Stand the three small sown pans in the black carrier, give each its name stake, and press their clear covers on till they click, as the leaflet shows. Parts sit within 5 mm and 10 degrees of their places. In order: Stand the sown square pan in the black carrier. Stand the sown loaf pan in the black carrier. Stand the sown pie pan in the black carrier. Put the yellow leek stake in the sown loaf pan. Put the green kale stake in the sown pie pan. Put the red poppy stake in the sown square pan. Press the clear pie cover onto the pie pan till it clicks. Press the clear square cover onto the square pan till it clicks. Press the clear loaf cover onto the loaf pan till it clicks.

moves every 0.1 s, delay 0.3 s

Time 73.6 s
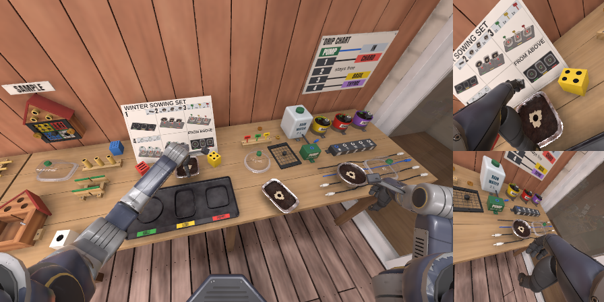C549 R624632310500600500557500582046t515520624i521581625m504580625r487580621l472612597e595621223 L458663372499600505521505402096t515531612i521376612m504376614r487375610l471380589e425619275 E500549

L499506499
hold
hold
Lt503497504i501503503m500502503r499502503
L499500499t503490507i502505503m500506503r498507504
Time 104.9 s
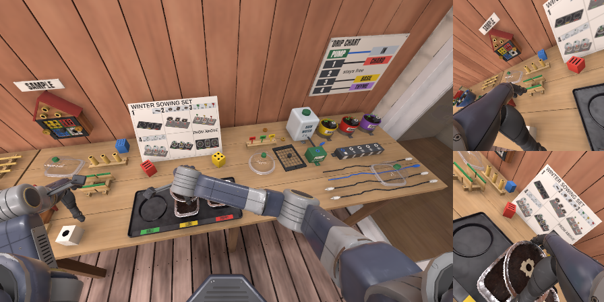C549 R463648332500600500461500592096t515479618i521612621m504612623r487611619l472604603e552611293 L384632310500600501557500418096t515520619i521388621m504386621r487385617l471388597e422627231 E500549

B517500566
B516500562
B513500554
B510500541
B507500525
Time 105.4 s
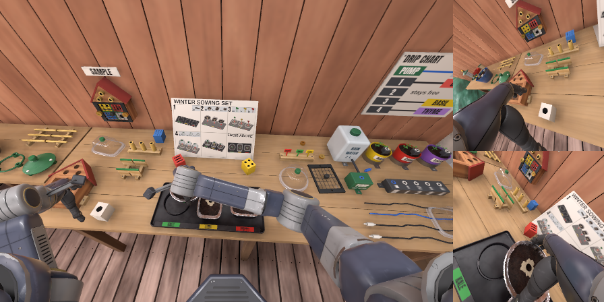C549 R463648332500600500461500592096t515479618i521612621m504612623r487611619l472604603e553610291 L384633310500600500557500418096t515520619i521388621m504386621r487385617l471388597e423627230 E500549

Rt497506501i501494502m499496500 B503500510
hold
hold
hold
hold
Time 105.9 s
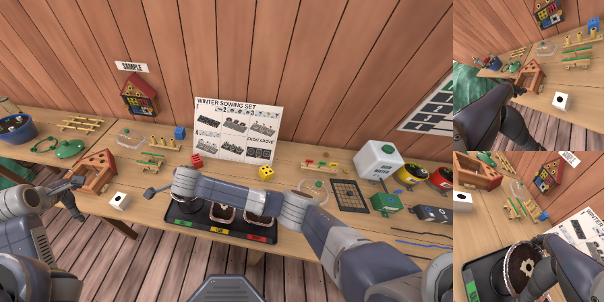C549 R464648331500600500461500592096t515479618i521612621m504612623r487611619l472604603e552610293 L385633309500600501557500418096t515520619i521388621m504386621r487385617l471388597e423627229 E500549

R501500500
R500506499
R500514498
R500521497
R500525498t498506502i499495502m501495501
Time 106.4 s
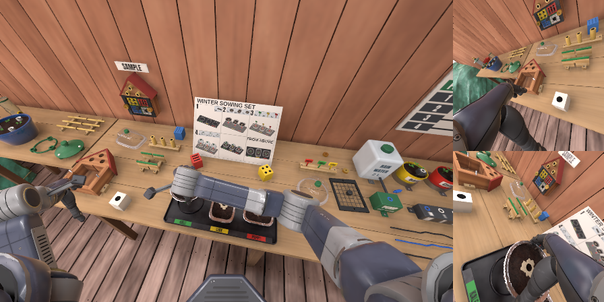C549 R464649332500600500461500592096t515479618i522611621m503612622r487611619l472604603e551611293 L384633310500600500557500418096t515520619i521388621m504386621r487385617l471388597e423627229 E500549

R499526498
R500524498
R501518498
R501514498
R500510499e499499501
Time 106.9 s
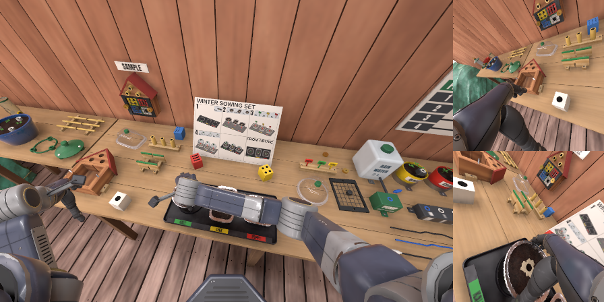C549 R463662331500600500461500592096t515479618i521612621m504612622r487611619l472604603e551614290 L384632310500600501557500418096t515520619i521388621m504386621r487385617l471388597e422627229 E500549

R501508499
R501504500
hold
hold
hold
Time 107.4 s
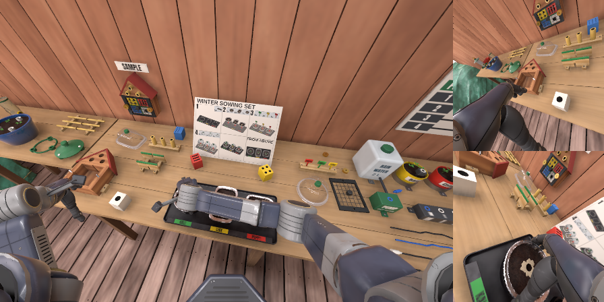C549 R463669331500600500461500592096t515479618i521612621m504612622r487611619l472604603e551615288 L384633310500600501557500418096t515520619i521388621m504386621r487385617l471388597e422627229 E500549

R501499499t501503502i500497501m500498501r500497501
Rt501500500i500499500m500500501r500500501
Rt499499499i500502499m500502499r500502499l500502499
Rt500498498i500503498m500503498r500503498l500503498
Rt505496497i500504497m500504496r500503497l500504497
Rt500493495i500509493m500509493r500507494l500510493
Rt498489491i500513490m500510492r500512491l499515488
Rt497494494i500510492m500510492r500511492
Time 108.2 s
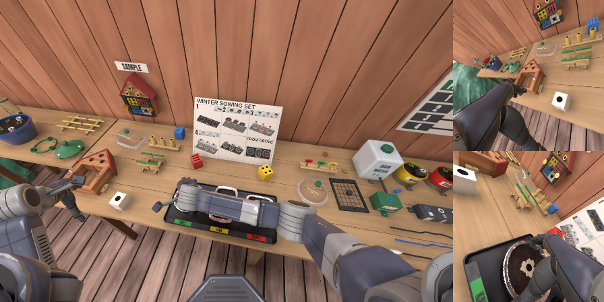C549 R463669331500600500461500592096t515477617i521614620m504614622r487613618l472605602e551615288 L384633310500600501557500418096t515520619i521388621m504386621r487385617l471388597e422627229 E500549

Rt499497497r500508494
Rl499504495
Rl499504495
hold
hold
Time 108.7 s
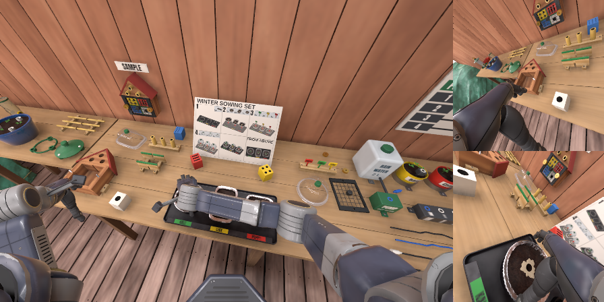C549 R463669331500600500461500592096t515466609i521627610m504626611r487626608l471619591e551615288 L384633310500600501557500418096t515520619i521388621m504386621r487385617l471388597e422627229 E500549

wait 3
R501494499
R501483499
R501473499
R501468499
R501469499
R501475499
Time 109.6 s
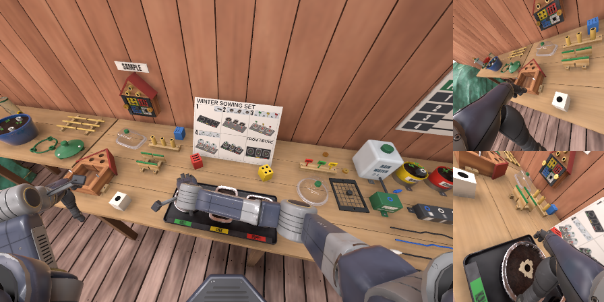C549 R463666331500600500461500592096t515466609i521627609m504627611r487628607l471620589e551615289 L384633310500600501557500418096t515520619i521388621m504386621r487385617l471388597e422627229 E500549

R501484499
R501493499
hold
hold
hold
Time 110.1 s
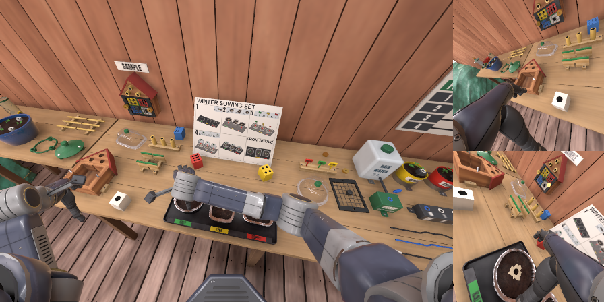C549 R463652331500600500461500592096t515466609i521627609m504627611r487628607l471620589e551612292 L384633310500600501557500418096t515520619i521388621m504386621r487385617l471388597e422627229 E500549

Rt500502501i500497503m501499501r500499501
Rt501508506i501492508m501494505r500481507l500495505
R501499499t501514511i502485512m502488510r501435500l503461517
Rt499518512i502484511m502487511r502420474l506428501
Rt499514508m502486509r502438456l508427467
Ri501492504m501489506r502474462l505459455
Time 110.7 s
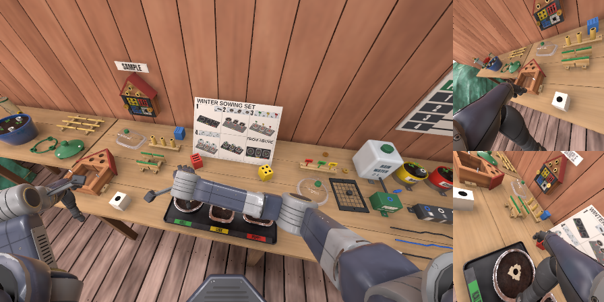C549 R463652331500600500461500592096t516471613i522623614m504624613r487616612l471617593e551612292 L384633310500600501557500418096t515520619i521388621m504386621r487385617l471388597e422627229 E500549

Rl502490470
Rr501499495
R504499500t500505501i500496501m500495500r500499495l501500496
R518499503500502500500t500512502i500488501m500488500e513502500
R534499506500504500500t500513502i500488501m500488500r500500497e526506495
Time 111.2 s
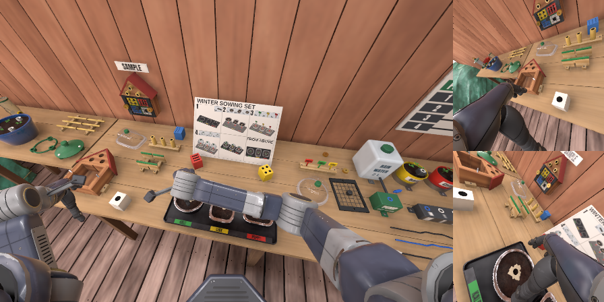C549 R463652331500600500461500592096t515487623i524606624m507607625r490541570l478539563e551612292 L384633310500600501557500418096t515520619i521388621m504386621r487385617l471388597e422627229 E500549

R546499509500504500500t500512501i500492499m500488500e533510488
R552499510500505500500i500492499m500488500e536511484
R554498510500505500500i500490500m500488500
R554498511499505500500t500503498i500488500m500488500
R553499511499505500500t500508499i500488500m500488500
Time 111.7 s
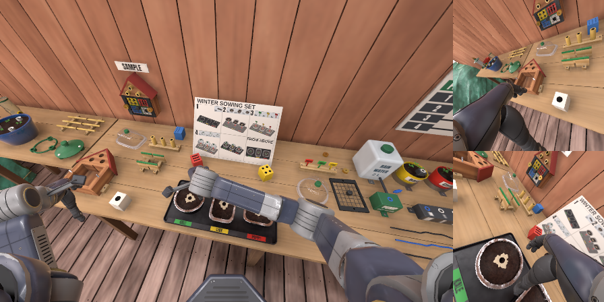C549 R478652335500600500466500594075t515502627i524592626m506592625r490540566l479539559e561615289 L384633310500600501557500418096t515520619i521388621m504386621r487385617l471388597e423627229 E500549

R553499511500505499500t500510500i500488500m500488500e527506478
R553498511500506499500t500511500i500488500m500488500e525504479
R554499511500506500500t500511500i500492500m500495500e522503478
R554499511500505500500t500511500i500494500m500495500
R553498510500505499500t500511500m500497500
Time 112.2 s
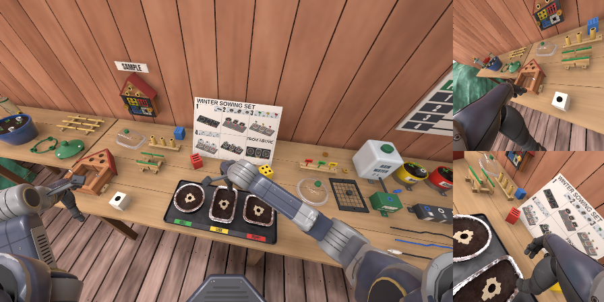C549 R508651341500600500476500597047t515512624i524574626m506573625r490540566l479539559e578620276 L384633310500600501557500418096t515520619i521388621m504386621r487385617l471388597e422627229 E500549

R553498510500505499500t500501500i500497500
R553499511500505500500t501505499i500495499m500495499r500500498l500500499e516498486
R553499511500506500500t500501500i500499500m500499500r500499500l500500501e517496489
R554499511500506500500t501508499i500498499m500497499r500500499l500500499e515495491 L501499499
R553498511500505500500t500502500i500502500m500502500r500500501l500500501
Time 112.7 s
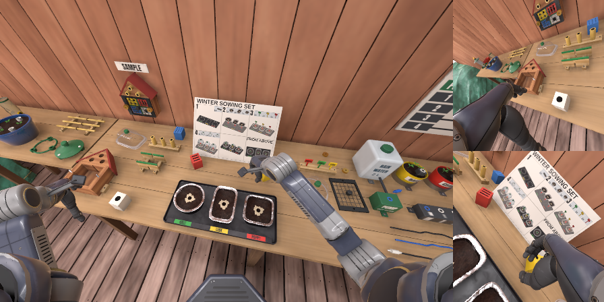C549 R534650347500600500484500599027t515525625i524566626m506566625r490540566l479539559e588622264 L384633310500600501557500418096t515520619i521388621m504386621r487385617l471388597e422627229 E500549

R553498511500505500500
R553498511500505499500
R553498511500506499500e514490498
R553498511500506500500e515488500
R553499511500505500500e514489501
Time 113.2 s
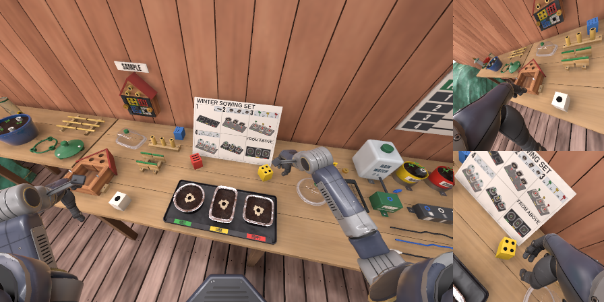C549 R566650354499600500496500600022t515528624i524565625m506565625r490540566l479539560e596620258 L384632310500600501557500418096t515520619i521388621m504386621r487385617l471388597e422627229 E500549

R553498511500505500500e513489503
R553498511501506500500e513487505
R553498511501506500500
R553498510500505500500
R552498510500505499500
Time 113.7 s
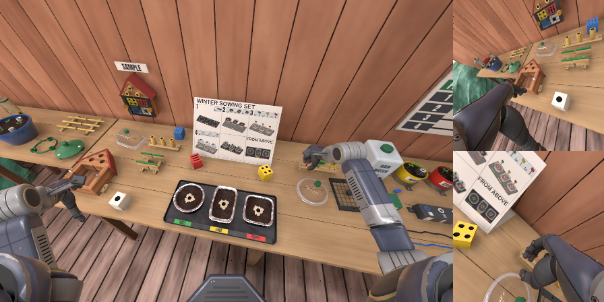C549 R596649361500600499506501600023t515528624i524565625m506565625r490540566l479539560e604614259 L384632310500600501557500418096t515520619i521388621m504386621r487385617l471388597e422627229 E500549

R551498511501505499500
R547498510501505500500
R540498508500504500500e508483514
R523499504500503499500e505489508
R507499500
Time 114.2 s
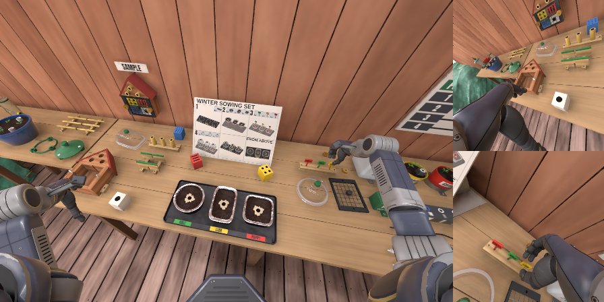C549 R622649367500600500515500599023t515528624i524565625m506565625r490540566l479539560e609606264 L384633310500600501557500418096t515520619i521388621m504386621r487385617l471388597e422627229 E500549

hold
hold
hold
hold
hold
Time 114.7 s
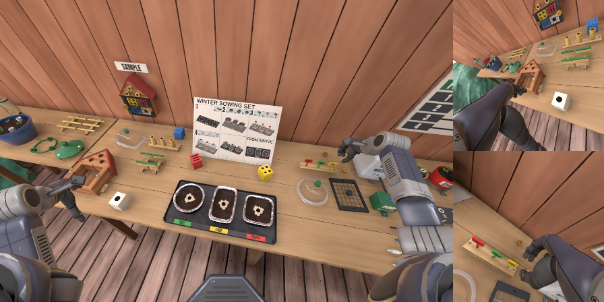C549 R633648369500600500519500598023t515528624i524565625m506565625r490540566l479539560e611601268 L384632310500600501557500418096t515520619i521388621m504386621r487385617l471388597e422627229 E500549

hold
R498499499
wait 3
R494510504500501500500
R490520509
R492525507500501500500
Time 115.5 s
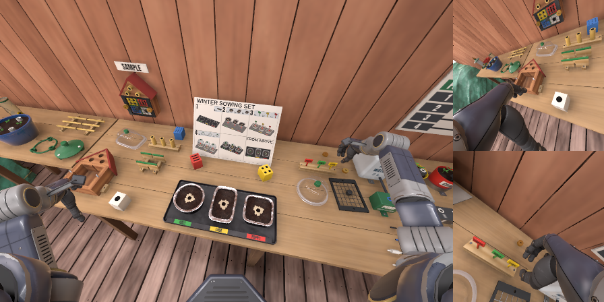C549 R633648369500600500519500598023t515528624i524565625m506565625r490540566l479539560e611601268 L384632310500600501557500418096t515520619i521388621m504386621r487385617l471388597e422627229 E500549

R497523502501501500500
R498519499
R500514499
R500507499
hold
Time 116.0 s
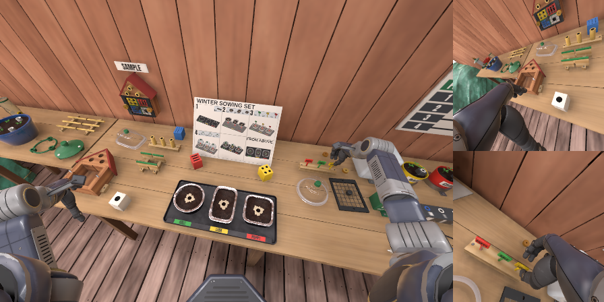C549 R630659372500600500521500598023t515528624i524565625m506565625r490540566l479539560e608604271 L384632310500600500557500418096t515520619i521388621m504386621r487385617l471388597e422627229 E500549

hold
hold
Rt500504500i500496500m500496500
hold
Rt500504500i500496500m500495500
Rt500504500i500496500m500495500
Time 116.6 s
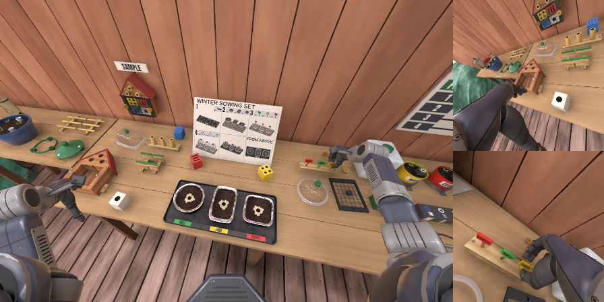C549 R630663372500600500521500598023t515528624i524565625m506565625r490540566l479539560e607605271 L384632310500600501557500418096t515520619i521388621m504386621r487385617l471388597e422627229 E500549

Ri500496500m500495500
Rt499503500i500496500m500495500
Rt499504500i500495500m500495500
Ri500495500m500495500
Rt500504500i500495500m500495500
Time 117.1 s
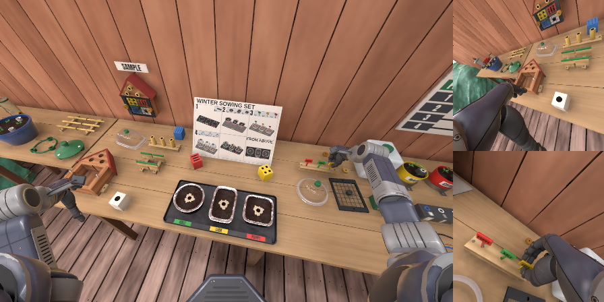C549 R630663372500600500521500598010t516534624i524559625m506558625r490540566l479539560e607605271 L384632310500600501557500418096t515520619i521388621m504386621r487385617l471388597e422627229 E500549

Rt500501500i500499500m500499500
Rt501507498i499498499m500498499r500500499l500500499
Rt502512496i498496498m499496497r500500497l501500497
Rt502515494i498494497m499494496
Rt502513495r500500497
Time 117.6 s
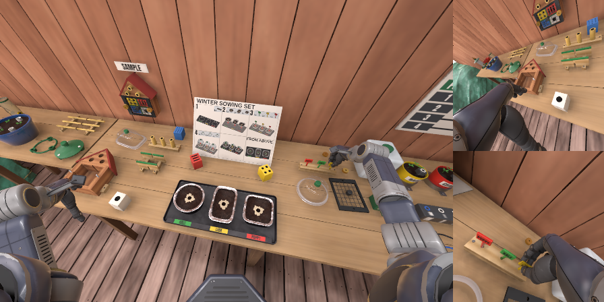C549 R630662372500600500521500598003t515536625i524554626m507553626r490540566l479539560e607605271 L384632310500600501557500418096t515520619i521388621m504386621r487385617l471388597e422627229 E500549

Rt501513496i499493498m500493497r500500497l501500497
Rt501513496
Rr500500497
Rr500500497l500500498
hold
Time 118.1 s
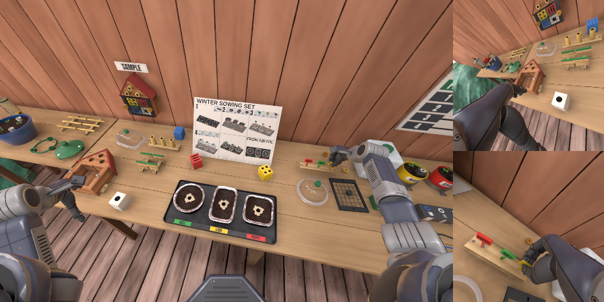C549 R630663372500600500521500598000t515538624i523554625m506553625r490540563l479539557e607605271 L384632310500600500557500418096t515520619i521388621m504386621r487385617l471388597e422627229 E500549

Rr500501497l500500498
R500497499
R500492499
R500486499r499501499l500501499
R499482499
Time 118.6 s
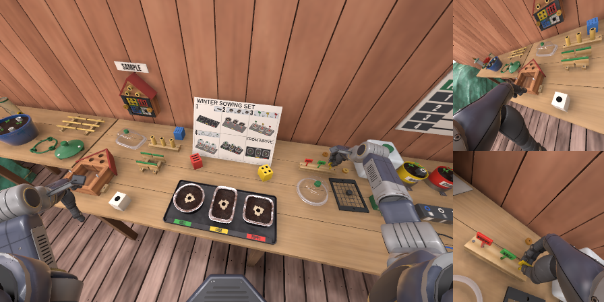C549 R630663372500600500521500598000t515538624i524553626m507553625r490540559l479539553e607605271 L384632310500600501557500418096t515520619i521388621m504386621r487385617l471388597e422627229 E500549

R499475499e508492499
R498467498r500502499l500501499e510489498
R490463495
R477463490
R466470486
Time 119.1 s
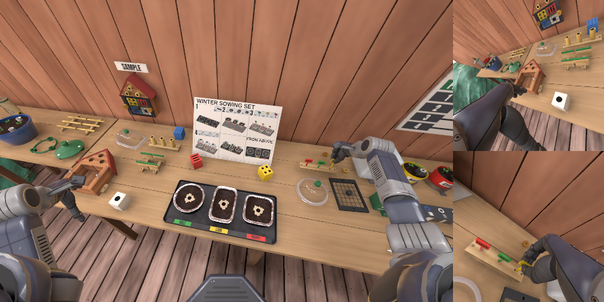C549 R630655372500600500521500598000t515538624i524553626m507553625r490541557l478540552e609603270 L384632310500600500557500418096t515520619i521388621m504386621r487385617l471388597e422627229 E500549

R457483483
R452494482e495513489
R451499482
R451500482
R450500481499499501500
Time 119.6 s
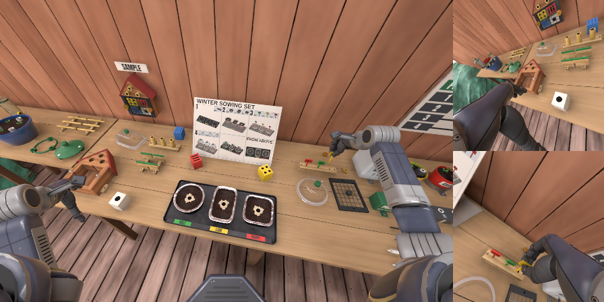C549 R616638367500600501521499598000t515538624i524553626m507553625r490543556l478541551e610605265 L384633310500600501557500418096t515520619i521388621m504386621r487385617l471388597e422627229 E500549

R450500481e489511496
R451500481e489510498
R452499481e488510501
R452499481e487510503
R451500482e486509505
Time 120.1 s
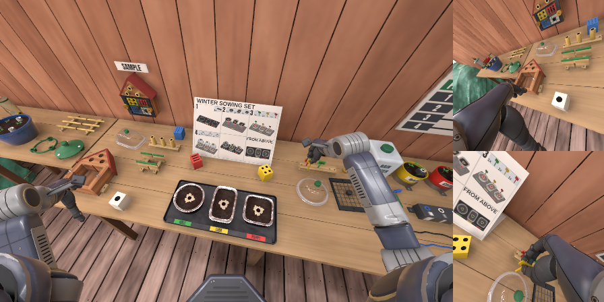C549 R588638357500600500521500598000t515538624i524553626m507553625r490543556l478541551e605612260 L384632310500600501557500418096t515520619i521388621m504386621r487385617l471388597e422627229 E500549

R451500482e485508507
R452500481500499500500e485507509
R452500481e485506512
R452500481e483504515
R452499481e482502518
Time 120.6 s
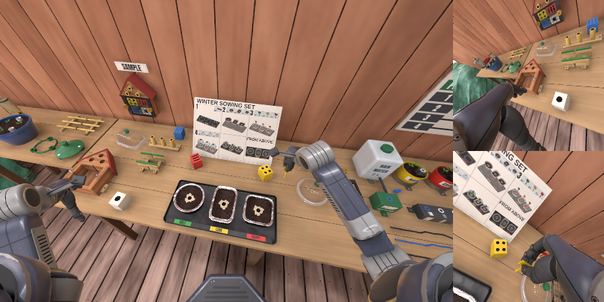C549 R564638348500600500521500598000t515538624i524553626m507553625r490543556l478541551e597618261 L384632310500600501557500418096t515520619i521388621m504386621r487385617l471388597e422627229 E500549

R452499481e480501520
R452500481e478500522
R452500481
R452500482499499500500
R453501482
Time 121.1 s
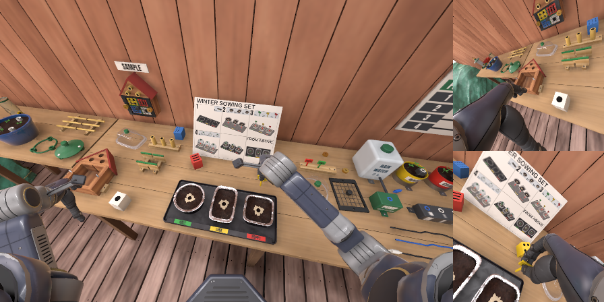C549 R535638337500600500520500598000t515538624i524553626m507553625r490543556l478541551e588620269 L384632310500600501557500418096t515520619i521388621m504386621r487385617l471388597e422627229 E500549

R453505482e470496520
R462514484e476498511
R477526490
R490526494
R498512497
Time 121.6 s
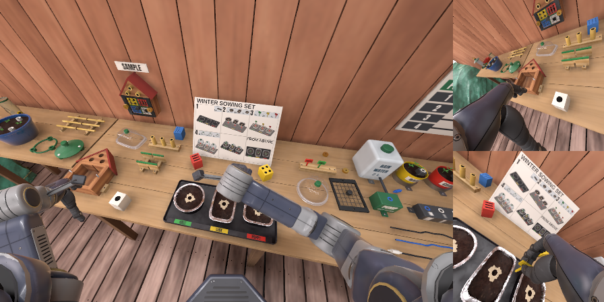C549 R508639327500600499519501598000t515538624i524553626m507553625r490543556l478541551e572619281 L384632310500600500557500418096t515520619i521388621m504386621r487385617l471388597e422627229 E500549

R501502499
Rm498492496l500501500
hold
hold
hold
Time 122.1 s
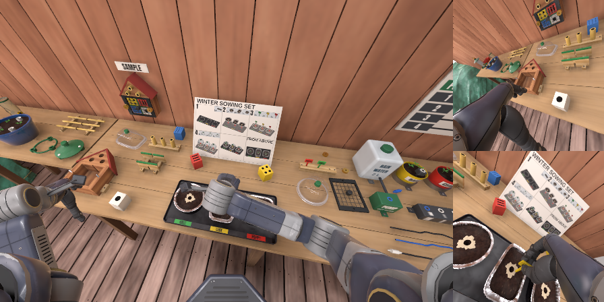C549 R501648325500600499519501598000t515538624i524553626m507553625r490543556l478541551e569621280 L384633310500600501557500418096t515520619i521388621m504386621r487385617l471388597e422627229 E500549

R501499499
R501499499501500500500
hold
hold
R501510502501498504500
R501520504503497507500
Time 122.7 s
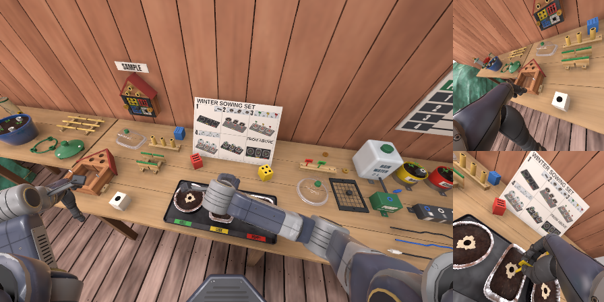C549 R501648325500600500519500598000t515538624i524553626m505553625r490543556l478542551e569621279 L384633310500600501557500418096t515520619i521388621m504386621r487385617l471388597e422627229 E500549

R501521502
R501518499501499502500e505504491
R501516499
R501514499
R500507499
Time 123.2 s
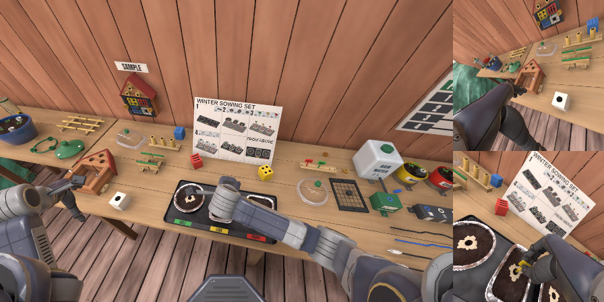C549 R501655326494600502516499599000t515538624i524553626m505553625r490543556l478542551e572624273 L384633310500600501557500418096t515520619i521388621m504386621r487385617l471388597e422627229 E500549

R501501499
Rt501513495m500494497
hold
hold
Rt500507498i499497499m500497499
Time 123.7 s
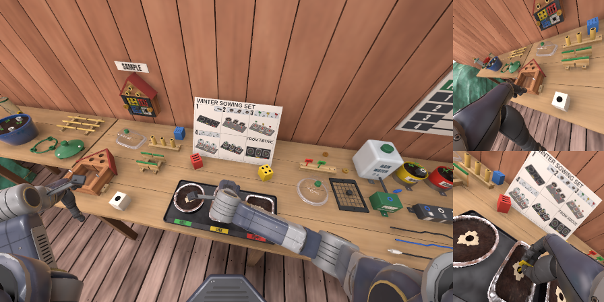C549 R501660326493600503516498599000t515538624i524553626m505553625r490543556l478542551e573625271 L384632310500600501557500418096t515520619i521388621m504386621r487385617l471388597e422627230 E500549

Rt500500501i500501500m499500500
Rt500498500i500502500m500501500
Rt500498500i500503500m500503500
Rt500497499i500504500m500504500
Rt500492500i500509500m500510500r500499502l500499501
Rt501493500i500509500m500510500r500497503l501498505
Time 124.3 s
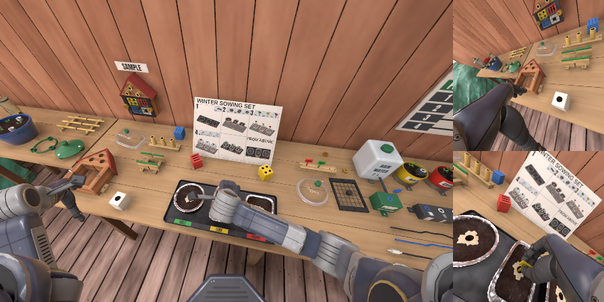C549 R501660326493600503516498599003t514536625i523555626m505554626r490543556l478542551e573625271 L384632310500600501557500418096t515520619i521388621m504386621r487385617l471388597e422627230 E500549

Rm501507500r500498506l500499503
Rm501503500r500499504l501498506
hold
Rr500501504
Rl500500502
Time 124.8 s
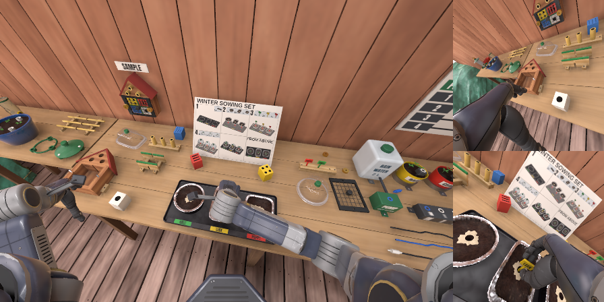C549 R501660326493600503516498599021t515528624i523565626m505564625r490540559l478540554e573625271 L384632310500600501557500418096t515520619i521388621m504386621r487385617l471388597e422627229 E500549

Rr500500502
R501500499r500500502
R501491499r500499501
R502474500
R512467504
